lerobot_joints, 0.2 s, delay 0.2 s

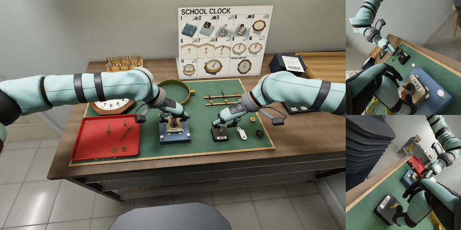R joints 60 80 -64 116 128 -58 -39, 407 -212 63, 0 1 -100, 0 100 1, 12, tips 14 22 91, 15 57 92, 5 36 62. L joints 83 39 -78 100 105 -53 -3, 439 -42 69, 0 0 -100, 0 100 0, 24, tips 13 -14 90, 14 -64 92, 5 -36 62. Torso joints 227. Base. Head -5 46. Camera 148 -8 521, 58 -6 -81, -8 -100 1
{"right_j1.pos": 59.6, "right_j2.pos": 80.0, "right_j3.pos": -64.0, "right_j4.pos": 115.5, "right_j5.pos": 128.2, "right_j6.pos": -57.9, "right_j7.pos": -39.2, "right_grip.pos": 15, "right_thumb_x.pos": 14.2, "right_thumb_y.pos": 21.6, "right_thumb_z.pos": 91.0, "right_index_x.pos": 14.6, "right_index_y.pos": 56.6, "right_index_z.pos": 92.0, "right_middle_x.pos": 4.8, "right_middle_y.pos": 36.3, "right_middle_z.pos": 62.4, "left_j1.pos": 83.2, "left_j2.pos": 39.2, "left_j3.pos": -77.7, "left_j4.pos": 99.8, "left_j5.pos": 105.1, "left_j6.pos": -53.4, "left_j7.pos": -2.6, "left_grip.pos": 30, "left_thumb_x.pos": 13.4, "left_thumb_y.pos": -14.0, "left_thumb_z.pos": 90.5, "left_index_x.pos": 13.8, "left_index_y.pos": -64.4, "left_index_z.pos": 91.5, "left_middle_x.pos": 4.9, "left_middle_y.pos": -36.5, "left_middle_z.pos": 62.5, "t1.pos": 226.8, "forward.pos": 0.0, "left.pos": 0.0, "turn_left.pos": 0.0, "pan.pos": -4.9, "tilt.pos": 45.9}

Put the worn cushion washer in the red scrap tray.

{"right_j1.pos": 59.6, "right_j2.pos": 79.8, "right_j3.pos": -64.0, "right_j4.pos": 115.3, "right_j5.pos": 128.7, "right_j6.pos": -58.3, "right_j7.pos": -39.7, "right_grip.pos": 15, "right_thumb_x.pos": 14.3, "right_thumb_y.pos": 21.5, "right_thumb_z.pos": 91.0, "right_index_x.pos": 14.6, "right_index_y.pos": 56.7, "right_index_z.pos": 92.0, "right_middle_x.pos": 4.8, "right_middle_y.pos": 36.3, "right_middle_z.pos": 62.6, "left_j1.pos": 81.3, "left_j2.pos": 38.3, "left_j3.pos": -78.3, "left_j4.pos": 98.6, "left_j5.pos": 103.3, "left_j6.pos": -52.3, "left_j7.pos": -3.9, "left_grip.pos": 30, "left_thumb_x.pos": 13.7, "left_thumb_y.pos": -13.7, "left_thumb_z.pos": 90.7, "left_index_x.pos": 13.8, "left_index_y.pos": -64.4, "left_index_z.pos": 91.5, "left_middle_x.pos": 5.0, "left_middle_y.pos": -36.5, "left_middle_z.pos": 61.9, "t1.pos": 226.8, "forward.pos": 0.0, "left.pos": 0.1, "turn_left.pos": 0.0, "pan.pos": -4.9, "tilt.pos": 45.9}
